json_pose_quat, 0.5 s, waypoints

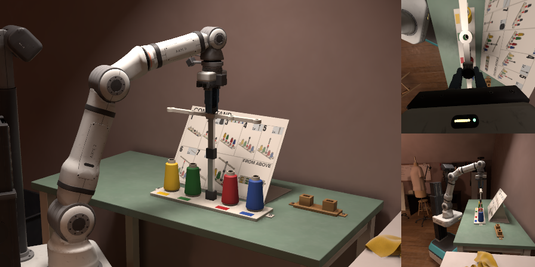R 537 67 320, -1 0 -100, 85 53 -1, 27. Base. Camera -238 -1540 655, 41 89 -23, 91 -42 1
{"arm": {"position": [0.537, 0.067, 0.320], "rotation": [0.002, -0.483, -0.876, 0.003], "gripper": 0.027}, "base": [0.000, 0.000, 0.000]}

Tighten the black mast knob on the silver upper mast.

{"arm": {"rotation": [-0.001, -0.865, -0.503, 0.003], "gripper": 0.000}}
